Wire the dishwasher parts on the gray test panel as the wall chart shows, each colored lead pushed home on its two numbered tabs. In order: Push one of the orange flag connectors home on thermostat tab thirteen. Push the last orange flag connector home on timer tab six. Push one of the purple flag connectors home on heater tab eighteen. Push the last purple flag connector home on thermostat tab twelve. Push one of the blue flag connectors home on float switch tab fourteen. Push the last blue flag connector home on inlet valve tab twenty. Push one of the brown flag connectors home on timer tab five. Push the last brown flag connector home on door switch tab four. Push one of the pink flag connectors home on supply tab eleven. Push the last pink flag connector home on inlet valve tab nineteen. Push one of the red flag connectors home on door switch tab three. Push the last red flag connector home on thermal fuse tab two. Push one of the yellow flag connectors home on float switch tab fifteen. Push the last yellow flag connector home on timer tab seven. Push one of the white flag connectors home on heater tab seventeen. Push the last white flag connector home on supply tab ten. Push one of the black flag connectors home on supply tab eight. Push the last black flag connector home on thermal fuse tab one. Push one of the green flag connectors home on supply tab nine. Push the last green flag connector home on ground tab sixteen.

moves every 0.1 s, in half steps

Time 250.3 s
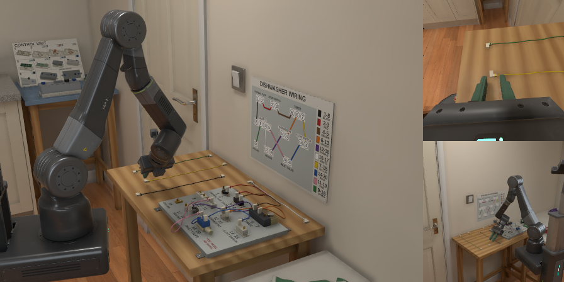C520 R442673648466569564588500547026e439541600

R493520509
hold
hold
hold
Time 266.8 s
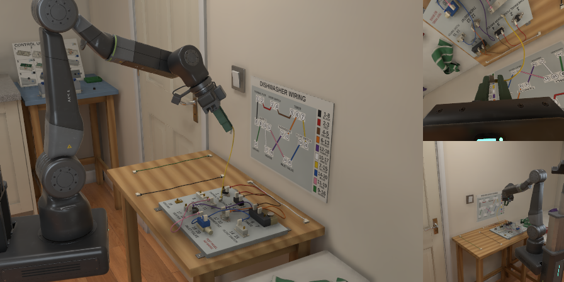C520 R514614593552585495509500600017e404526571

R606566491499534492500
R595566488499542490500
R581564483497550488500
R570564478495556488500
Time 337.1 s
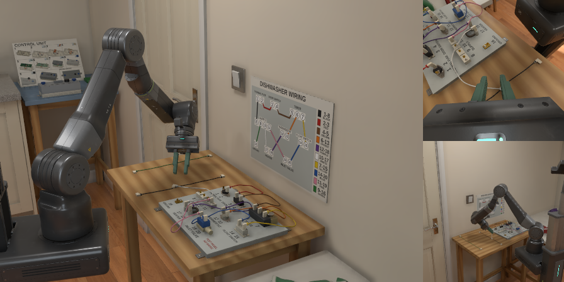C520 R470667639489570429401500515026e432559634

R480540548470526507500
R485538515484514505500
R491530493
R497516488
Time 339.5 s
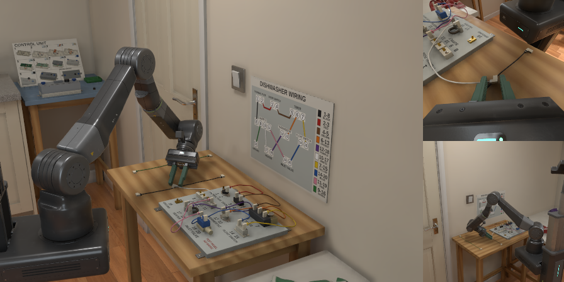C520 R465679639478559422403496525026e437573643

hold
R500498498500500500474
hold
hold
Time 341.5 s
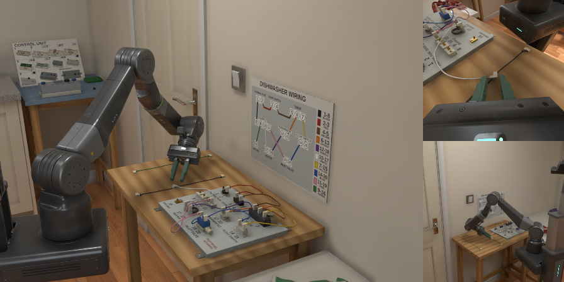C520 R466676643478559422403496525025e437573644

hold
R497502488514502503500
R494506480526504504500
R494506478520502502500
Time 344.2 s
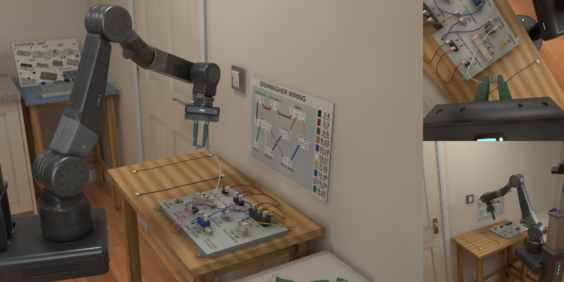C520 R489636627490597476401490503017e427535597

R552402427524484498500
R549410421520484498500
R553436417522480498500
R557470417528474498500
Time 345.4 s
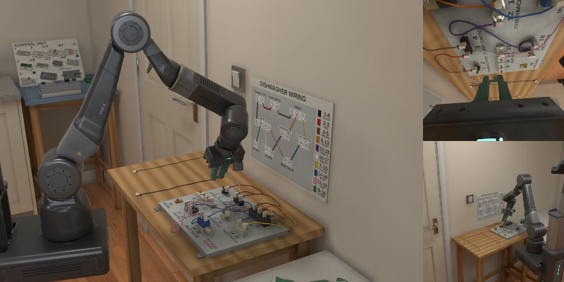C520 R500657602477586546411500455017e447540576

R466556499517494507500
R486540499
R496520498
R498506500
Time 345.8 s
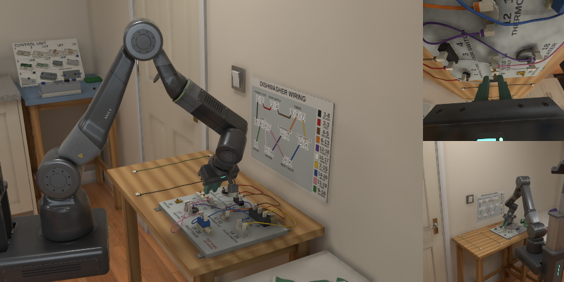C520 R496666601473581552412501453017e454544575

hold
hold
hold
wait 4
R500506502
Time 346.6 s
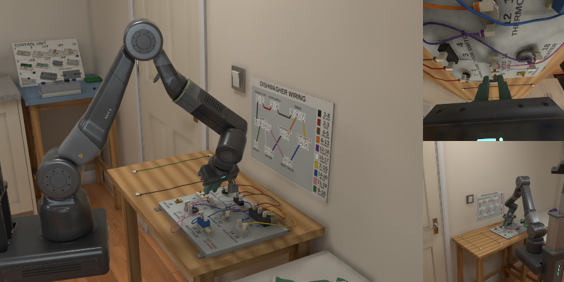C520 R496666602473581552412501453017e454544575

R500512504498502498500
R498514502
R496512500
R498512498
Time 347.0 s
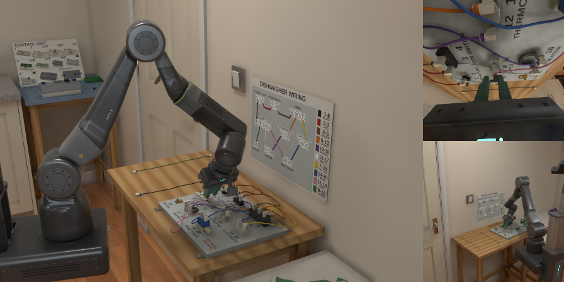C520 R496669602474582551411501454017e456545576

R498512500
hold
R498506500
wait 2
R498502500
R498500500500500498510
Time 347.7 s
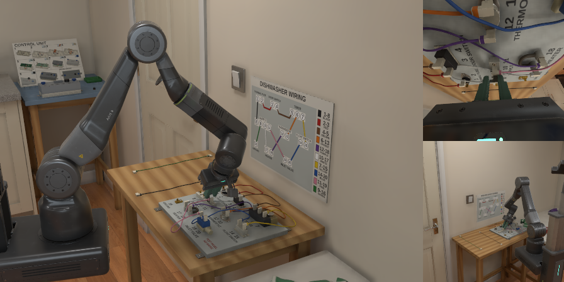C520 R496670602474582552411501454017e456546576

R498500500500500498508
hold
hold
R498498500498500498500
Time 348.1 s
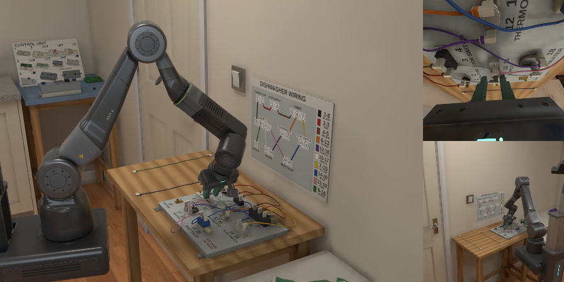C520 R496670602474582552411501454025e456546576

R498494500485500493500
R496488502473500486500
R496484504464498483500
R498486504460500481500
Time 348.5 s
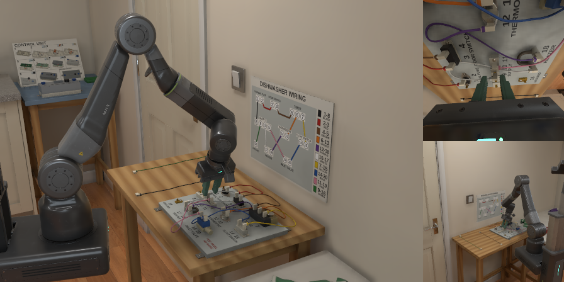C520 R496668602483593533412500453025e448541580

R505494506458500478500
R509498509456500478500
R511500511462500481500
R511502509473500484500
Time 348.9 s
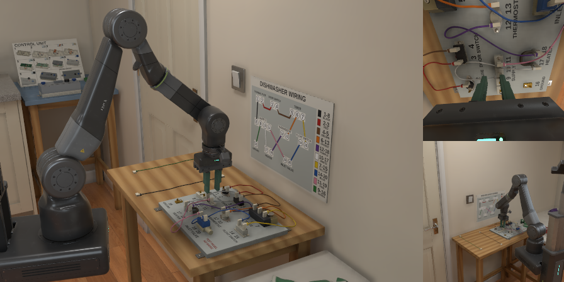C520 R498668605497600505412500453025e441539589

R504506504485500491500
R500510500
R498512498
R498514498
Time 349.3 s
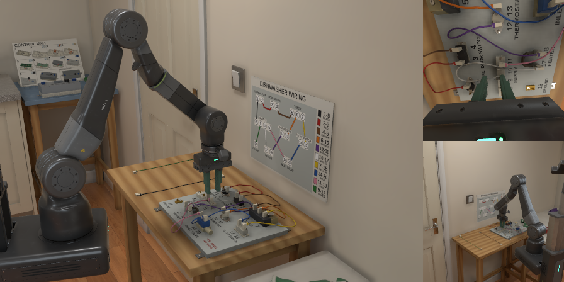C520 R498669605500600500412500453025e440539591

R498518498
R498520498
hold
hold
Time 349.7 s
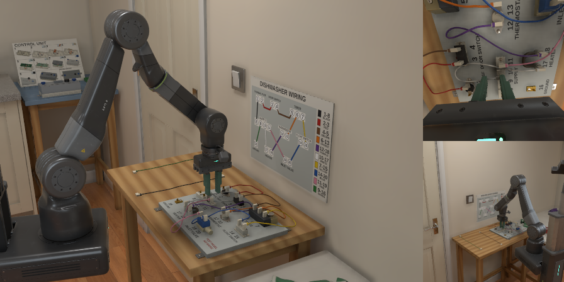C520 R498670605499600500412499453025e441540592

R498492498
R490472501504500500500
R457464510515500507500
R419472519527500514500
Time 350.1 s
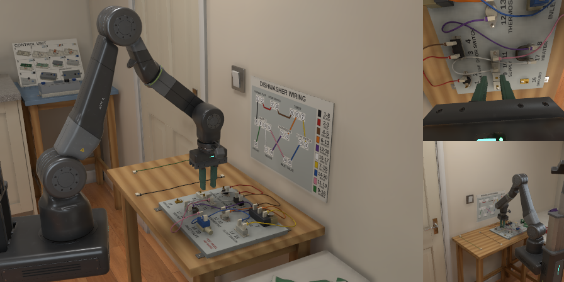C520 R492665606496600507412500453025e437537589

R390484526538502521500
R374492529544502524500
R370500532548502524500
R370504534548502524500
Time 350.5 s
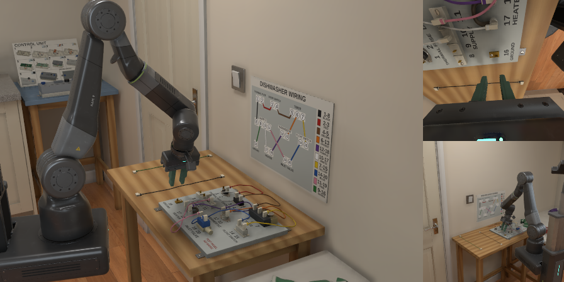C520 R466664613481590538411500455025e428532582

R370512534546500524500
R378522531544500524500
R400532529538500519500
R426536527527502514500
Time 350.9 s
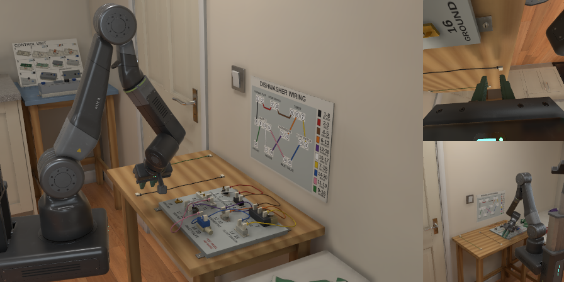C520 R442670619469572562411500455025e435535582

R454536522515500509500
R477534516
R493522509502500502500
hold
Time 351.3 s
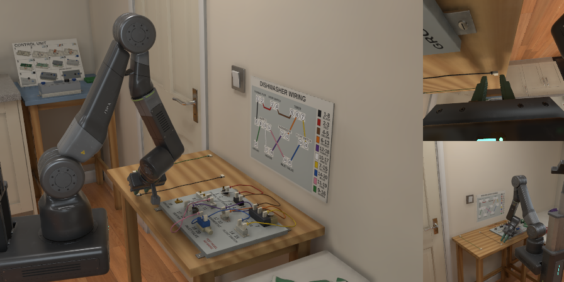C520 R438676622467568565411500455025e447542587

hold
R498498498
R496500500
R492506505
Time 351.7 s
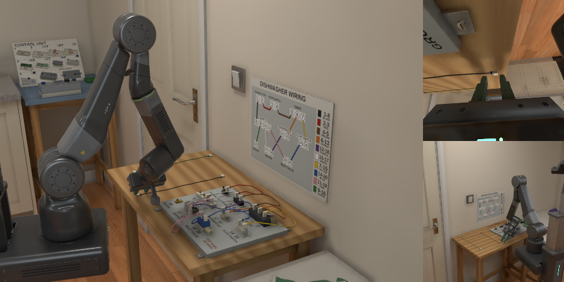C520 R437676623467568565411500455025e447542587

R491512509
R491514511
R493510509
R495508507
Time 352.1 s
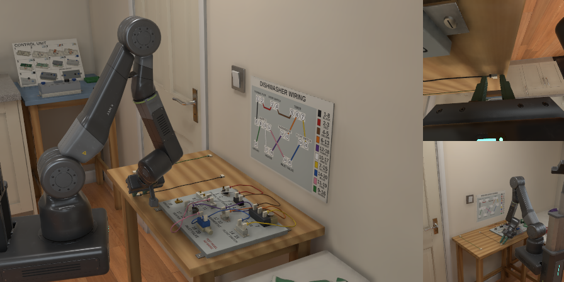C520 R436679625467568565411500455025e450544590

R496504504
hold
hold
R498500498500500498475
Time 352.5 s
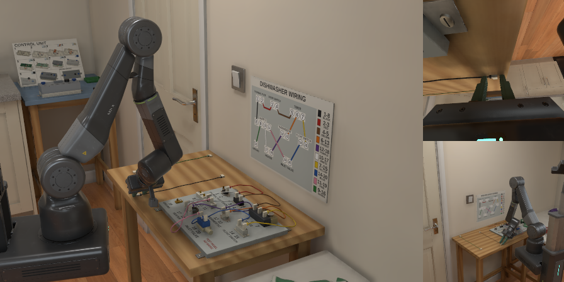C520 R436679625467568565411500455025e450545590

hold
hold
R500498500
hold
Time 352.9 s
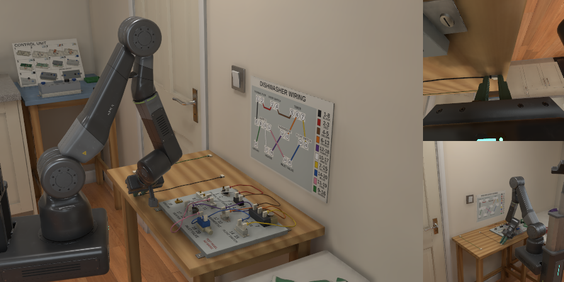C520 R436679625468568565411500455017e450544590

hold
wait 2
R502476502
R508452505500498500500
R517436509496490496500
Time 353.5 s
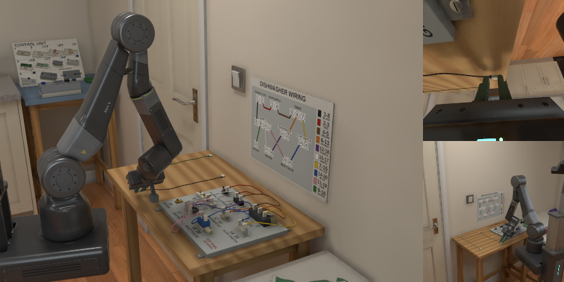C520 R436675626467568565411500455017e443540588

R525428514487480493500
R536420521477466486500
R544416526470454477500
R549414530469448471500
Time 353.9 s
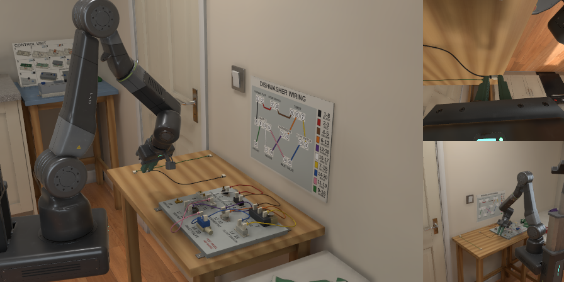C520 R444657630462581544425500434017e420530585

R553414531471448466500
R553416529473446462500
R553416529476444460500
R553414529480444460500
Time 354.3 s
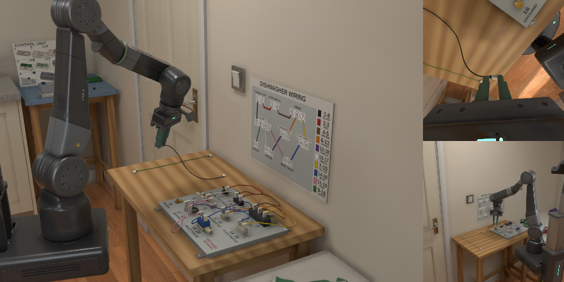C520 R456638637475596513457501410017e410528584

R553414529484446457500
R551416530490446457500
R551416528496444454500
R553418527500444454500
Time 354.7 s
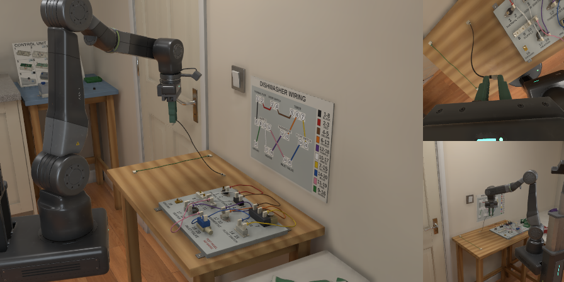C520 R467619643506600501497501400017e404527581

R550420526504448453500
R544430524508454455500
R536444519510462457500
R521470510511476463500
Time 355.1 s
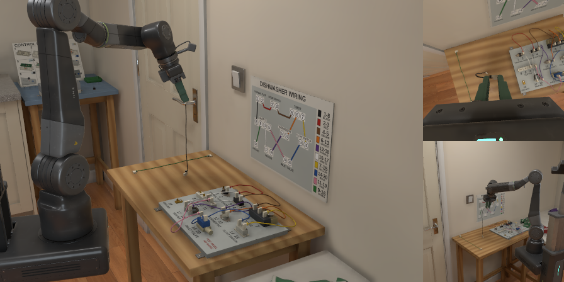C520 R477604649537592512532500405017e398525574

R508492503509490471500
R502502500507498483500
hold
hold
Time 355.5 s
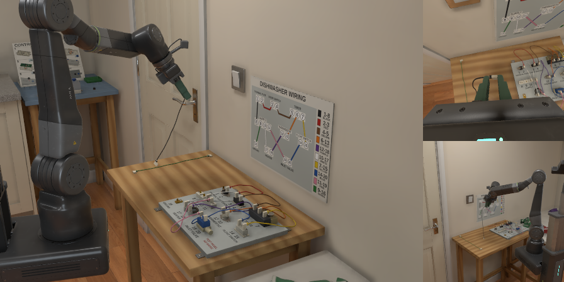C520 R478603649548586518536500407017e396525570

hold
hold
hold
hold
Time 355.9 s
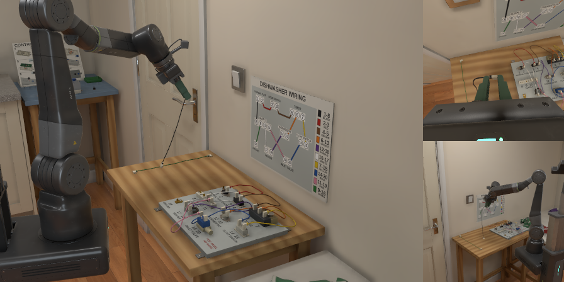C520 R478603649548586518536500407017e396525570

R502500496
hold
R500500498
hold
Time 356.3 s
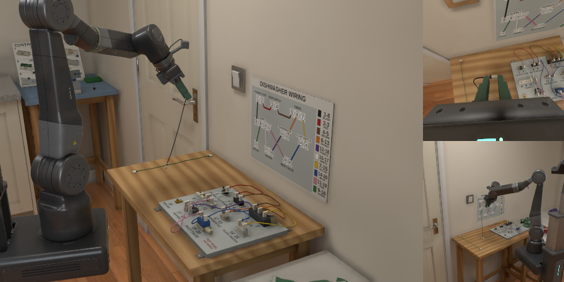C520 R478603649548586518536500407017e396525570

hold
hold
hold
hold
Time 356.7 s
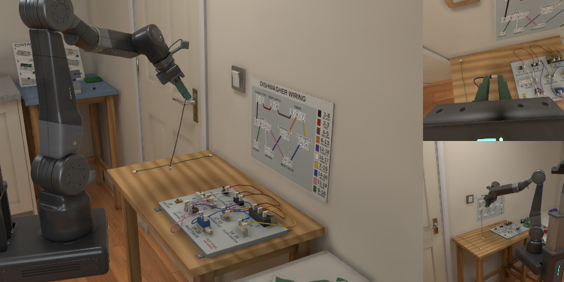C520 R478603649548586518536500407017e396525570

hold
hold
hold
hold
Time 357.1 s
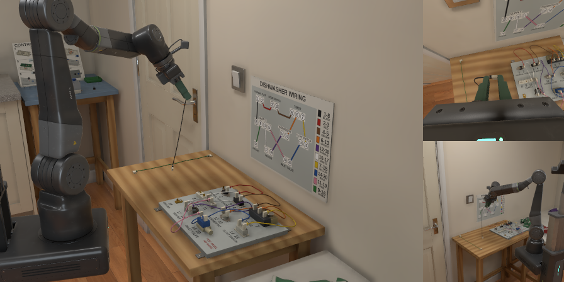C520 R478603649548586518536500407017e396525570

hold
hold
hold
hold
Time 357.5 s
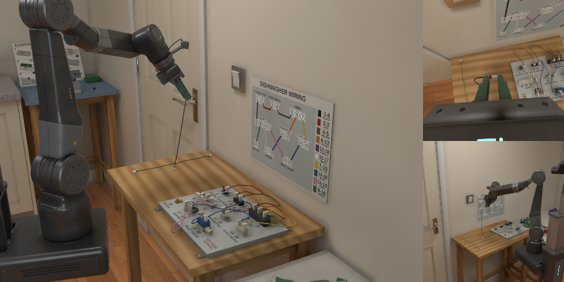C520 R478603649548586518536500407017e396525570

hold
hold
hold
R502520500
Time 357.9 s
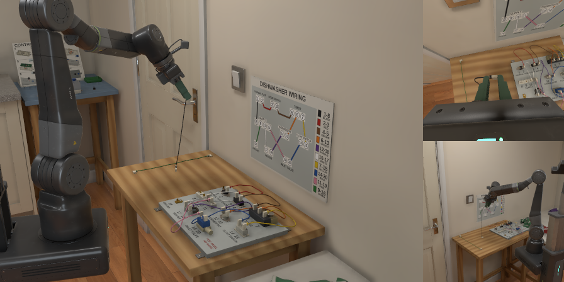C520 R478603649548586518536500407017e396525570

R506542501
R531554509502508500500
R558554519502516498500
R583560525502524496500
